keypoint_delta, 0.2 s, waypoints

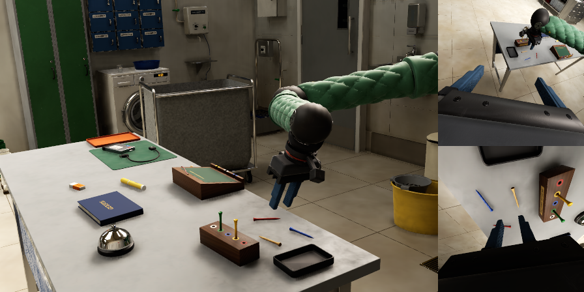R 124 417 1010, -29 93 23, -82 -12 -55, 32. L 561 210 872, -86 51 -1, -4 -5 100, 110. Camera 511, -1 26 96, 100 5 0

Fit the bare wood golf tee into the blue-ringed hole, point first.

R491525471498491519508500518 L500500500
